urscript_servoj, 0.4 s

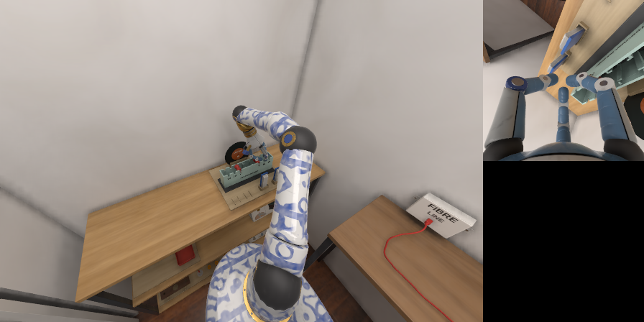R joints 46 49 54 75 -58 96 3, 513 -246 991, -30 -36 -89, 94 3 -33, 14, tips 0 -18 142, 11 6 141, -12 7 141. Torso joints 504. Base. Camera 15 115 1534, 66 -32 -68, -43 -90 0
servoj([0.8096, 0.8556, 0.9406, 1.3005, -1.0056, 1.6726, 0.0598])
rq_move(230)
set_thumb([0.000, -0.018, 0.142])
set_index([0.011, 0.006, 0.141])
set_middle([-0.012, 0.007, 0.141])
set_torso([0.504])
set_base([0.000, 0.000, 0.0000])

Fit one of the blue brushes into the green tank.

servoj([1.0046, 0.7534, 0.9529, 1.4490, -0.7433, 1.4487, 0.5397])
rq_move(178)
set_thumb([0.000, -0.030, 0.147])
set_index([0.026, 0.014, 0.147])
set_middle([-0.025, 0.015, 0.146])
set_base([0.000, 0.000, -0.0001])
